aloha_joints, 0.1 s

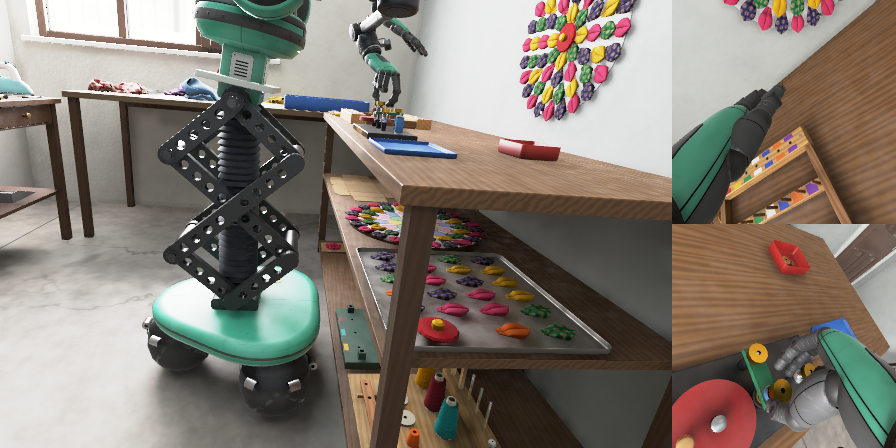R joints 97 -4 -98 97 70 -114 149, 382 83 898, 0 1 -100, 63 -77 -1, 34, tips 15 22 124, 24 71 125, 6 71 126, -10 40 62, -21 39 56. L joints 18 126 -13 116 110 -40 21, 470 393 1053, 0 0 -100, -100 0 0, 29, tips 56 -104 74, 27 -143 97, 5 -153 102, -18 -145 97, -39 -121 88. Torso joints 231. Base. Camera 144 -1160 916, 10 94 -31, 99 -7 9
[0.318, 2.203, -0.224, 2.021, 1.914, -0.695, 0.372, 0.31, 0.056, -0.104, 0.074, 0.027, -0.143, 0.097, 0.005, -0.153, 0.102, -0.018, -0.145, 0.097, -0.039, -0.121, 0.088, 1.692, -0.068, -1.708, 1.694, 1.222, -1.996, 2.606, 0.36, 0.015, 0.022, 0.124, 0.024, 0.071, 0.125, 0.006, 0.071, 0.126, -0.010, 0.040, 0.062, -0.021, 0.039, 0.056, 0.231, 0.000, 0.000, 0.000]

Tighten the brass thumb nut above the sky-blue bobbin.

[0.314, 2.204, -0.220, 2.021, 1.913, -0.695, 0.374, 0.31, 0.056, -0.104, 0.074, 0.027, -0.144, 0.096, 0.005, -0.153, 0.102, -0.018, -0.145, 0.097, -0.040, -0.123, 0.085, 1.699, -0.042, -1.712, 1.672, 1.206, -1.974, 2.558, 0.26, 0.015, 0.023, 0.124, 0.024, 0.071, 0.126, 0.006, 0.071, 0.126, -0.010, 0.040, 0.064, -0.021, 0.039, 0.057, 0.231, 0.000, 0.000, 0.000]
